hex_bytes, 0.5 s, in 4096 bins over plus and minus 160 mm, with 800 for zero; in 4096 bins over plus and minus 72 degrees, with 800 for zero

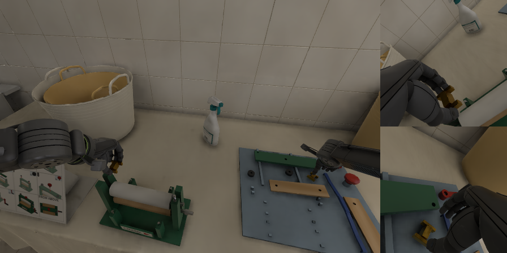R 537 588 434, 0 100 0, 83 0 55, 44, tips 13 11 104, 18 67 105, 3 68 105, -11 68 102, -23 70 92. L -210 377 294, 0 100 1, -21 1 -98, 29, tips 13 -17 104, 17 -59 106, 3 -59 105, -10 -53 103, -23 -54 92. Base. Camera 658, 0 63 77, 100 0 0

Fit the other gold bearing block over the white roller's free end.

8037F092080D807800744800800800800800800800800800800800800800800800800800800800800800D20800800800800800800800800800800800800800800800800800800
